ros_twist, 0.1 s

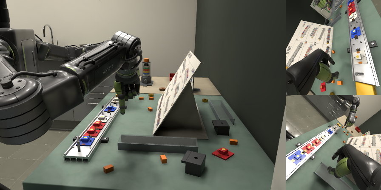R 399 -202 129, 0 -1 -100, 18 98 -1, 15, tips 15 25 124, 15 68 125, 7 43 74, -10 40 66, -21 39 60. L 504 231 89, 26 4 -96, -20 98 -1, 16, tips 15 -25 124, 15 -68 125, 6 -43 72, -10 -39 63, -22 -39 58. Base. Camera 306 -889 368, 22 94 -28, 97 -22 0

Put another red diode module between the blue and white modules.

right_twist: {linear: {x: 0.000, y: 0.000, z: 0.000}, angular: {x: 0.00, y: 0.00, z: 0.00}}
right_gripper: {position: 0.015}
right_thumb: {thumb_x: 0.000, thumb_y: 0.000, thumb_z: 0.000}
right_index: {index_x: 0.000, index_y: 0.000, index_z: 0.000}
right_middle: {middle_x: 0.000, middle_y: 0.000, middle_z: 0.000}
right_ring: {ring_x: 0.000, ring_y: 0.000, ring_z: 0.000}
right_little: {little_x: 0.000, little_y: 0.000, little_z: 0.000}
left_twist: {linear: {x: 0.167, y: 0.038, z: 0.004}, angular: {x: -0.06, y: 0.22, z: 1.10}}
left_gripper: {position: 0.016}
left_thumb: {thumb_x: 0.000, thumb_y: 0.000, thumb_z: 0.000}
left_index: {index_x: 0.000, index_y: 0.000, index_z: 0.000}
left_middle: {middle_x: 0.000, middle_y: 0.000, middle_z: 0.000}
left_ring: {ring_x: 0.000, ring_y: 0.002, ring_z: 0.011}
left_little: {little_x: 0.000, little_y: 0.000, little_z: 0.000}
cmd_vel: {linear: {x: 0.000, y: 0.000}, angular: {z: 0.00}}
